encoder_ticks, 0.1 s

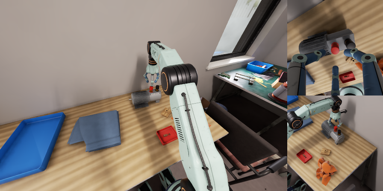R joints 25 35 47 5 88 131, 553 -244 204, 0 0 -100, -91 -41 0, 52, tips 0 -35 146, 30 16 146, -28 18 146. Torso joints 148. Base. Head -34 40. Camera 54 163 608, 64 -42 -64, -55 -83 0
2331,2442,2585,2102,3047,3539,52,0,-35,146,30,16,146,-28,18,146,148,0,0,2048,1666,2504

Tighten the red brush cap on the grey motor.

2335,2413,2583,2103,3080,3538,59,0,-38,146,33,18,146,-32,19,147,148,0,0,2048,1666,2503
